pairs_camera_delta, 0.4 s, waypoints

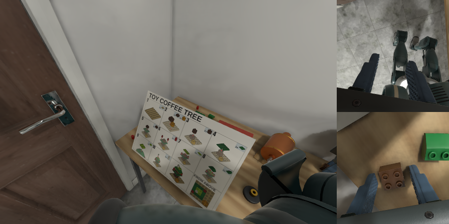R 680 237 543, -1 76 65, -85 34 -41, 49. L -339 3 80, 1 76 65, 93 -25 28, 42. Base. Camera 554, 0 -76 -65

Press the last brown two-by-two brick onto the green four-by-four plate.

R: position x=+0 y=+2 z=+1 rotation rx=+0.6 ry=-0.4 rz=-0.5 | L: position x=+0 y=+0 z=+0 rotation rx=+0.0 ry=-0.1 rz=-0.1 | base forward=+0 left=+0 turn_left=+0.0
